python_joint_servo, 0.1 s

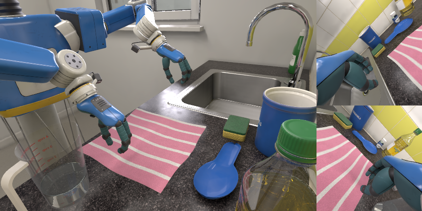R joints 98 45 -97 121 -127 68 -79, 501 4 65, 0 0 -100, 99 14 0, 31, tips 15 24 124, 21 70 125, 4 70 125. L joints -7 103 5 139 53 -60 72, 463 342 126, 13 6 -99, -98 -15 -14, 31, tips 15 -24 124, 21 -69 125, 4 -70 125. Torso joints 614. Camera 865 -225 384, -59 66 -46, 76 64 -6
right.servo_j([1.712, 0.778, -1.695, 2.115, -2.212, 1.195, -1.373])
right.gripper.move(0.031)
right.move_thumb(0.015, 0.024, 0.124)
right.move_index(0.021, 0.070, 0.125)
right.move_middle(0.004, 0.070, 0.125)
left.servo_j([-0.120, 1.800, 0.079, 2.418, 0.923, -1.049, 1.256])
left.gripper.move(0.031)
left.move_thumb(0.015, -0.024, 0.124)
left.move_index(0.021, -0.069, 0.125)
left.move_middle(0.004, -0.070, 0.125)
torso.move(0.614)

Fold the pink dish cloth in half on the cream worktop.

left.servo_j([0.024, 1.608, -0.061, 2.423, 0.847, -1.207, 1.221])
left.move_index(0.021, -0.070, 0.125)
